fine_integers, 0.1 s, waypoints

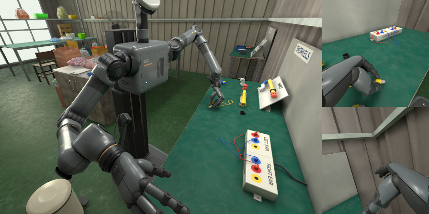R 557 -455 243, 69 50 -52, 70 -64 32, 96, tips 17 -13 122, 29 106 123, 6 107 125, -18 107 121. L 374 325 31, -22 -52 -83, -97 19 14, 1, tips 16 -32 123, 24 -56 125, 6 -44 74, -13 -40 66. Base. Camera 651 -610 559, -53 67 -51, 79 62 0
55698,-45475,24273,-23098,-12799,-14703,9600,1684,-1272,12193,2906,10597,12349,560,10700,12461,-1797,10679,12108,37351,32486,3053,16788,-19612,3555,117,1626,-3237,12340,2430,-5606,12474,560,-4404,7353,-1313,-4030,6570,0,0,0

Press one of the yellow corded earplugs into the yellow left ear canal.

55671,-45524,24263,-23138,-12776,-14716,9600,1682,-1267,12195,2905,10593,12351,560,10697,12462,-1797,10676,12109,38285,31271,4849,17115,-20537,3457,0,1748,-3864,12248,2392,-5270,12329,560,-4401,7065,-1313,-4029,6281,2,0,4
